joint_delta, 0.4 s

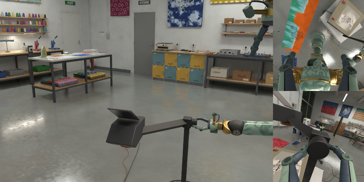R joints -52 26 51 110 30 6 92, 202 -532 1100, 88 -48 0, -45 -83 33, 31, tips 0 -21 96, 0 20 96. L joints 156 7 -117 67 -26 105 -37, 304 -6 1455, 0 0 -100, 0 -100 0, 83, tips 0 50 96, 0 -49 97. Torso joints 531. Camera 653 424 1505, -19 -95 -25, -98 19 1

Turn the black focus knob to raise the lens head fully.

R496501499501535503536485t500531484i500459471 L500499500499500500500500
